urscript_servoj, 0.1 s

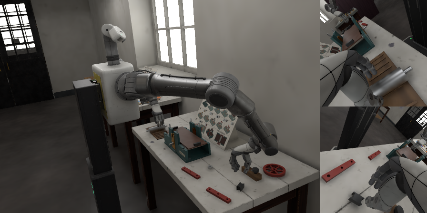R joints 69 73 -123 76 -23 60 36, 480 -439 104, 0 0 -100, -46 89 0, 27, tips 15 29 134, 25 72 135, 6 72 135, -11 72 131. L joints 48 84 -105 87 -21 42 47, 412 454 66, 0 0 -100, 1 100 0, 53, tips 13 -16 134, 25 -85 135, 7 -86 135, -11 -86 131. Torso joints 854. Base. Camera -210 -1280 794, 34 89 -31, 92 -39 -11
servoj([1.2123, 1.2737, -2.1535, 1.3182, -0.4093, 1.0408, 0.6284]) # right
rq_move(188) # right
set_thumb([0.015, 0.029, 0.134]) # right
set_index([0.025, 0.072, 0.135]) # right
set_middle([0.006, 0.072, 0.135]) # right
set_ring([-0.011, 0.072, 0.131]) # right
servoj([0.8310, 1.4647, -1.8387, 1.5269, -0.3684, 0.7318, 0.8232]) # left
rq_move(124) # left
set_thumb([0.013, -0.016, 0.134]) # left
set_index([0.025, -0.085, 0.135]) # left
set_middle([0.007, -0.086, 0.135]) # left
set_ring([-0.011, -0.086, 0.131]) # left
set_torso([0.854])
set_base([0.000, 0.000, 0.0000])

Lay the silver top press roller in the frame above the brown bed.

servoj([1.2127, 1.2742, -2.1535, 1.3192, -0.4098, 1.0403, 0.6290]) # right
rq_move(187) # right
set_thumb([0.015, 0.028, 0.134]) # right
set_index([0.025, 0.073, 0.136]) # right
set_middle([0.005, 0.072, 0.135]) # right
servoj([0.8054, 1.4600, -1.8283, 1.5274, -0.3540, 0.7218, 0.7969]) # left
rq_move(123) # left
set_ring([-0.011, -0.087, 0.132]) # left
set_base([0.000, 0.000, -0.0003])
